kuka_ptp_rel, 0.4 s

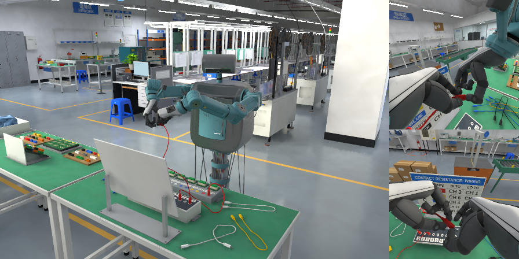R joints 98 12 -72 60 76 -75 79, 630 -6 410, -10 58 -81, 91 -27 -31, 12, tips 17 28 107, 18 66 108, 6 43 73. L joints 86 11 -46 48 86 -68 10, 638 12 424, -20 -58 -79, -88 46 -12, 0, tips 15 -36 124, 17 -56 126, 6 -45 63. Torso joints 381. Base. Camera 1754 977 832, -79 -54 -28, -56 83 1

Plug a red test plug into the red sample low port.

R: PTP_REL {A1 2.09, A2 1.69, A3 1.72, A4 -0.96, A5 1.50, A6 -2.60, A7 -3.31}
R: GRIP(10.9)
R: SET_middle({middle_x 0.0, middle_y 0.7, middle_z 0.9})
L: PTP_REL {A1 0.16, A2 0.48, A3 -0.81, A4 1.44, A5 -1.08, A6 -0.17, A7 -0.33}
L: GRIP(0.5)
